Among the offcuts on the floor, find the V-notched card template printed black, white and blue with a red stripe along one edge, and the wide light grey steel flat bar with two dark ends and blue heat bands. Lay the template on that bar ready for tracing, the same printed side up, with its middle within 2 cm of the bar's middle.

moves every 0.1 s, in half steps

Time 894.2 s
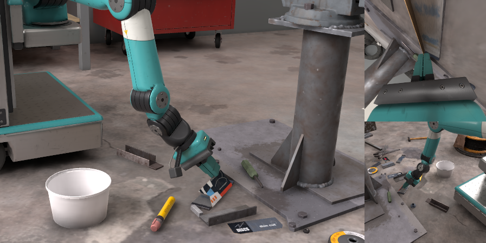C520 R528646559570572503432565533010e472537563

R495504504
R488512507
R483516508
R483516508
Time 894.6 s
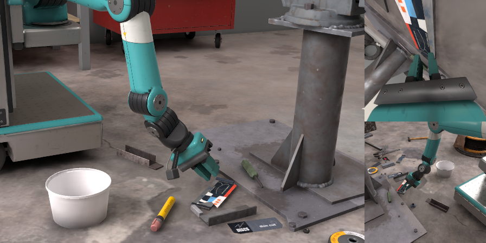C520 R525648560569572503431565533016e472538562

R486514507
R488510507
R486506507
R486500507502500501506
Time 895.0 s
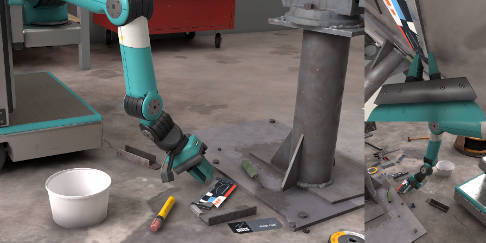C520 R522650561569572503431565534016e471540561

R487488505502500504500
R489472505503500507512
R489450505508500517500
R495430504514500526512
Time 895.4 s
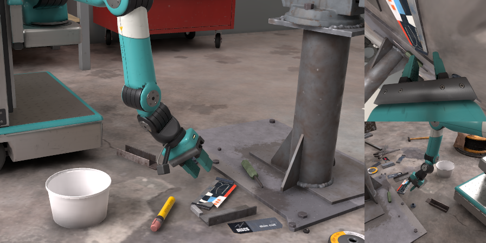C520 R519644563565576506427559536034e471532562

R500416500515500532500
R503416499515498534508
R506428499516498533500
R507446497514500529500
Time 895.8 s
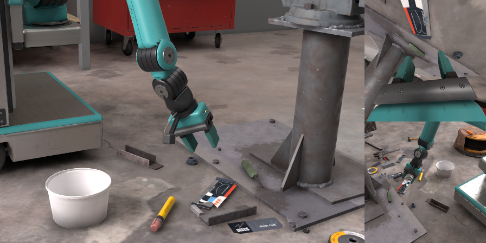C520 R520627563545588515416536540054e471512567

R504470498508500517500
R501490498503500507500
hold
hold
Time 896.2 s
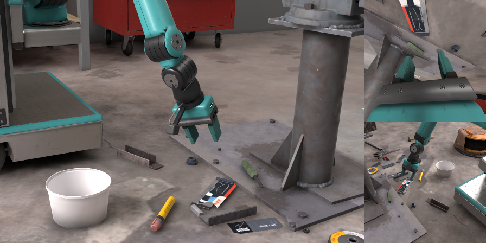C520 R520623562538591519413527542054e471509569

hold
hold
hold
hold
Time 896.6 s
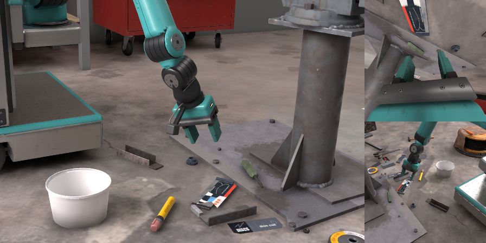C520 R520623562538591519413527542054e471509569

hold
hold
hold
hold
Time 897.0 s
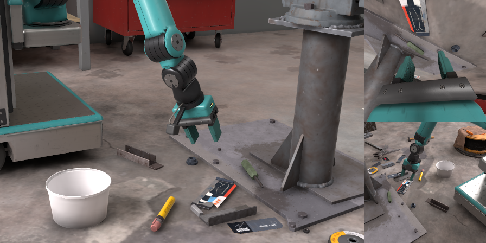C520 R520623562538591519413527542054e471509569

done
